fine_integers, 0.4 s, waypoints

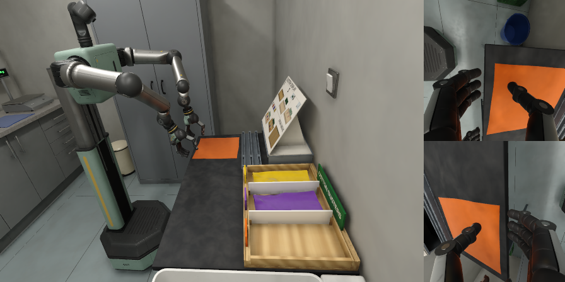R 539 -88 38, 50 2 -87, -87 -1 -50, 48, tips 0 -33 145, 23 32 146, 0 32 146, -23 32 146. L 542 100 47, 21 3 -98, 98 1 21, 48, tips 0 33 145, 23 -32 146, 0 -32 146, -23 -32 146. Base. Camera 877 -1228 682, -16 88 -45, 99 13 -11
53873,-8761,3828,-19341,19076,-4890,4790,0,-3332,14519,2303,3238,14625,0,3228,14638,-2303,3230,14648,54240,9987,4705,21048,21369,2529,4784,0,3345,14515,2303,-3194,14640,0,-3209,14629,-2303,-3227,14628,0,0,0

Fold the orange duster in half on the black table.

53889,-8975,-521,-19371,19048,-5197,4792,0,-3343,14514,2303,3244,14619,0,3234,14632,-2303,3236,14642,54251,9919,517,21031,21385,2218,4794,0,3359,14509,2303,-3245,14631,0,-3220,14622,-2303,-3237,14621,-2,-1,3
